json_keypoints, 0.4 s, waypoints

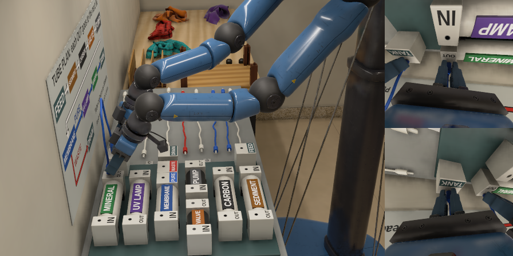R 730 95 97, 49 14 -86, -27 96 0, 13. L 748 215 98, 49 -18 -85, 35 94 0, 13. Base. Camera 743 1398 848, -16 -86 -48, -98 20 -3
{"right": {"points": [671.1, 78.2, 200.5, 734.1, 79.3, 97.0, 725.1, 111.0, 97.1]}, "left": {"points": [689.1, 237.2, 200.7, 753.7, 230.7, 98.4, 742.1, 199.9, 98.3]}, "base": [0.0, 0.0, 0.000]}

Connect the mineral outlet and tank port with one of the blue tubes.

{"right": {"points": [684.8, 60.3, 184.2, 737.8, 82.7, 78.4, 727.1, 99.7, 78.6]}, "left": {"points": [704.2, 255.8, 184.3, 756.2, 227.6, 79.4, 744.1, 211.7, 79.6]}, "base": [0.0, 0.3, 0.001]}
